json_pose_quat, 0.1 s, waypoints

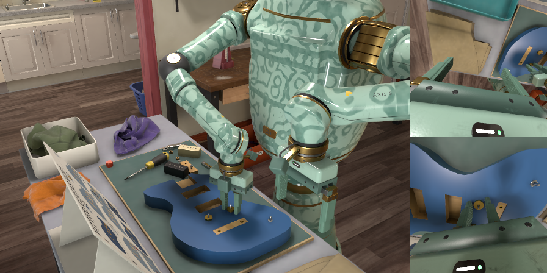R 317 51 66, 0 0 -100, -43 90 0, 28. L 353 352 264, 0 -1 -100, -1 -100 1, 110. Base. Camera 818 800 733, -44 -78 -44, -86 51 -3
{"right": {"position": [0.317, 0.051, 0.066], "rotation": [0.002, -0.219, 0.976, -0.001], "gripper": 0.028}, "left": {"position": [0.353, 0.352, 0.264], "rotation": [0.003, 1.000, -0.005, 0.000], "gripper": 0.110}, "base": [0.000, 0.000, 0.000]}

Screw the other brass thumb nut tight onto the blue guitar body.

{"right": {"position": [0.318, 0.051, 0.066], "rotation": [0.001, -0.525, 0.851, 0.000]}, "left": {"position": [0.353, 0.351, 0.264], "rotation": [0.000, 1.000, 0.000, 0.000]}}
